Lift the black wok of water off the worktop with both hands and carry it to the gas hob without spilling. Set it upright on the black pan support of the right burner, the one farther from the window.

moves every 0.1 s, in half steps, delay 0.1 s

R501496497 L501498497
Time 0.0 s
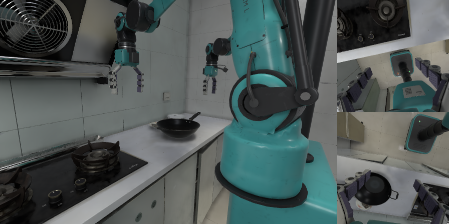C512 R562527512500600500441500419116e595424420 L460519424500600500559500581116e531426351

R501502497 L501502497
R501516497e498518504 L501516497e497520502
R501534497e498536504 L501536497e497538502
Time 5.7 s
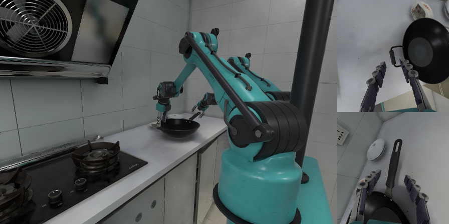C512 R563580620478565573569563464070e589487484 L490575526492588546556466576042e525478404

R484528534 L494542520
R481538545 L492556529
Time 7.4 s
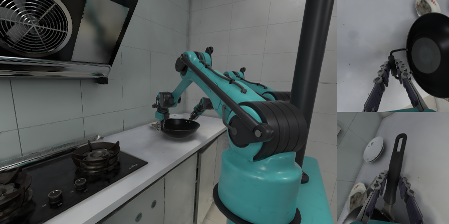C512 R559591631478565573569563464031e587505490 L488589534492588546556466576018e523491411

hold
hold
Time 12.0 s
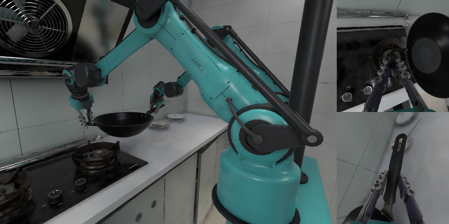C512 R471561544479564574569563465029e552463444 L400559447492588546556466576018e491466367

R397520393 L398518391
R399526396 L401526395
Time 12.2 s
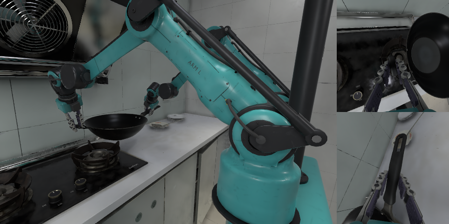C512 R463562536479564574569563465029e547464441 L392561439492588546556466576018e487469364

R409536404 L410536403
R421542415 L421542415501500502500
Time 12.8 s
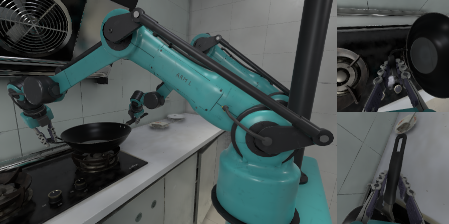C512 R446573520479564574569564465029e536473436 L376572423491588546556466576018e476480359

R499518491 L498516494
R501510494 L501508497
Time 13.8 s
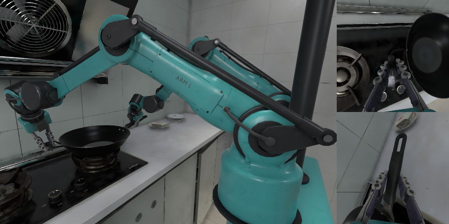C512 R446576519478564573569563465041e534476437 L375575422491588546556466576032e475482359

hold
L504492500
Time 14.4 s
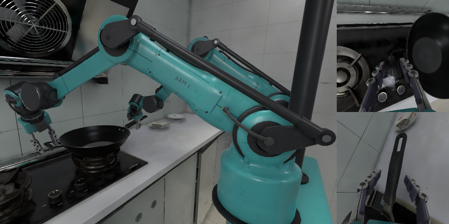C512 R446576519479565573569563465070e535475437 L375574422491588546556466576042e475482359

R518452451 L510436468
R530432427 L517408452
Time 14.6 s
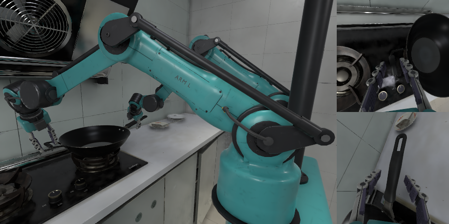C512 R447573516479565573569563465070e536472435 L376571420491588546556466576042e476479358

R539418409 L525392439
R551414401 L537388432
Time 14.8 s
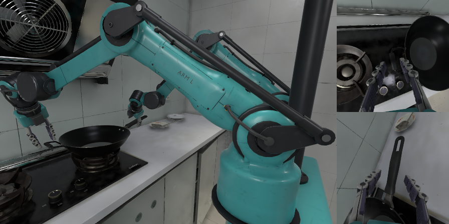C512 R449567510478565573569563465070e539467431 L377563415491588546556466576042e479474355

R561422409 L550400433
R566434421 L559418437
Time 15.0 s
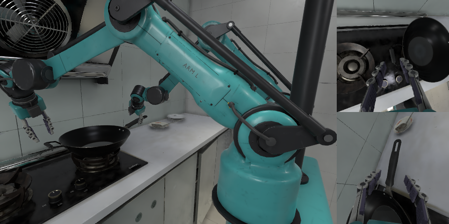C512 R453561502478564573569563465070e545460426 L380555410491588546556466576042e484467352

R558452442 L554442451
R545468460 L544462465
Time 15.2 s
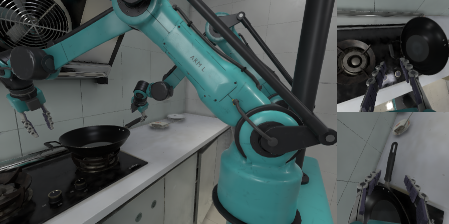C512 R458557496478565573569563465070e549455423 L384550405491588546556466576042e488462350

R529482479 L527480478
hold
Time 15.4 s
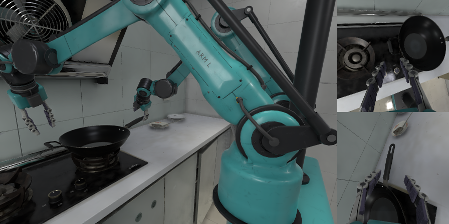C512 R461555494478565573569563465070e552453421 L387548403491588546556466576042e491459348

hold
hold
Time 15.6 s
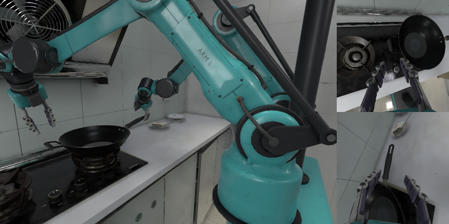C512 R461555494478565573569563465070e552453421 L387548403491588546556466576042e491459348

hold
hold
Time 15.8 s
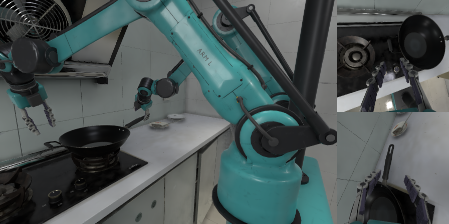C512 R461555494478565573569563465070e552453421 L387548403491588546556466576042e491459348

hold
R504498502 L505494504
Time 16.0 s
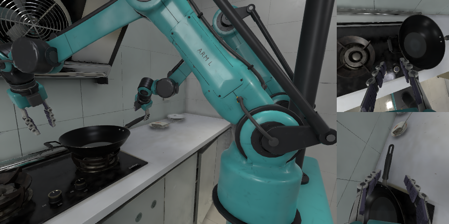C512 R461555493478565573569563465070e553453421 L387548403491588546556466576042e491459348

R505498504 L506494506
hold
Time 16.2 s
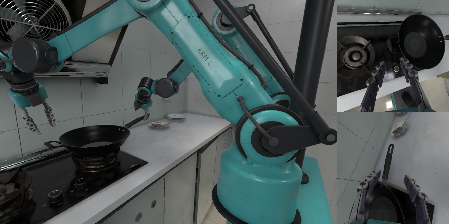C512 R462555494479565573569563465070e552453421 L388547403491588546556466576042e491459348

hold
hold
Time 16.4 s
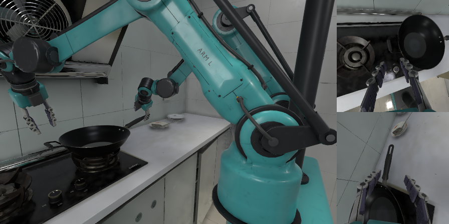C512 R462555494479565573569563465070e553453421 L388547403491588546556466576042e492459348

hold
hold
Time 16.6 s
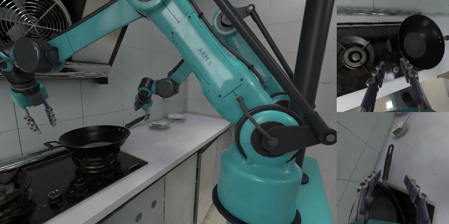C512 R462555494479565573569563465070e553453421 L388547403491588546556466576042e492459348

hold
hold
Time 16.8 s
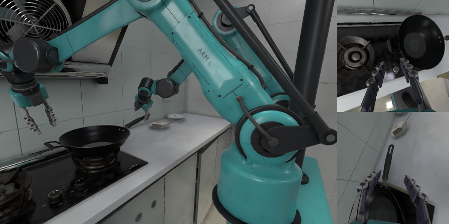C512 R462555494479565573569563465070e553453421 L388547403491588546556466576042e492459348

hold
hold
hold
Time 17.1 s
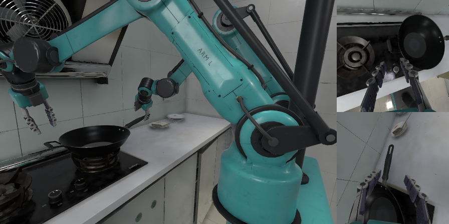C512 R462555494479565573569563465070e553453421 L388547403491588546556466576042e492459348

hold
hold
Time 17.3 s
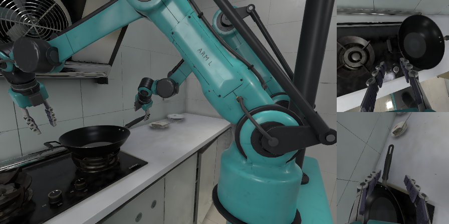C512 R462555494479565573569563465070e553453421 L388547403491588546556466576042e492459348

hold
hold
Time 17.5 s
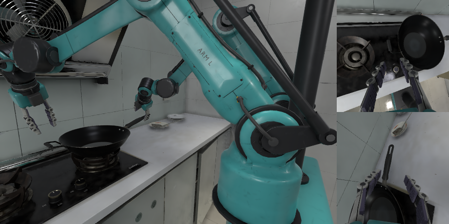C512 R462555494479565573569563465070e553453421 L388547403491588546556466576042e492459348

hold
hold
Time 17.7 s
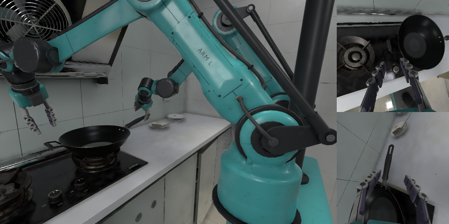C512 R462555494479565573569563465070e553453421 L388547403491588546556466576042e491459348

done
